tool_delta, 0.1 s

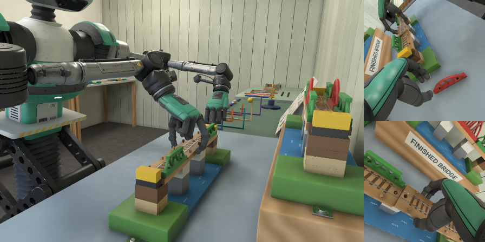R 18 220 647, 1 100 -1, 91 -2 -42, 53, tips 15 12 124, 24 80 125, 6 81 125, -10 43 56, -22 42 51. L 115 249 936, 1 100 1, 34 -1 94, 26, tips 15 -27 125, 24 -67 126, 6 -67 125, -10 -40 66, -21 -39 60. Base. Camera 331, 1 23 97, 100 -2 0

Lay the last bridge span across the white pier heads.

R500500505500500500485t501514499i499493500m500494499r500500500l500500500 L500500500t500500500i500500500m500500500r500499500l500500500 B500500500
